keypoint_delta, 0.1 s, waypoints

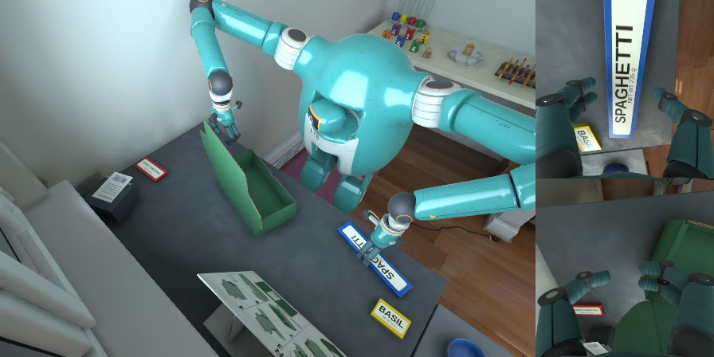R -157 715 793, -8 99 7, 73 11 -67, 34, tips 0 -27 129, 12 25 131, -12 25 130. L 324 795 380, 0 100 0, 83 0 55, 79, tips 0 49 145, 12 -47 147, -12 -48 147. Base. Camera 838, 0 77 64, 100 -1 0

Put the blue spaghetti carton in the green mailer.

R499499501505502494498500500t500500500i500500500m500500500 L500519501504500501496499497t500500500i500500500m500500500 B500500500
